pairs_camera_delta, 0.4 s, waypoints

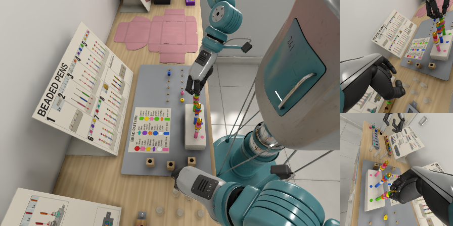R 94 -78 630, 2 55 84, -69 61 -39, 6, tips 15 36 124, 24 55 126, 6 58 125. L 53 175 420, 1 55 84, 85 44 -30, 13, tips 17 -27 106, 17 -66 107, 6 -44 74. Base. Camera 660, -1 -55 -84

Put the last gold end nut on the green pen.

R: position x=-1 y=+0 z=+0 rotation rx=+0.1 ry=+27.0 rz=+41.9 grip=-6 thumb thumb_x=+1 thumb_y=+9 thumb_z=-3 index index_x=-1 index_y=-5 index_z=-1 middle middle_x=+0 middle_y=-5 middle_z=-2 | L: position x=+0 y=+0 z=+0 grip=+1 thumb thumb_x=+0 thumb_y=+0 thumb_z=+0 index index_x=+0 index_y=+0 index_z=+0 middle middle_x=+0 middle_y=+0 middle_z=-1
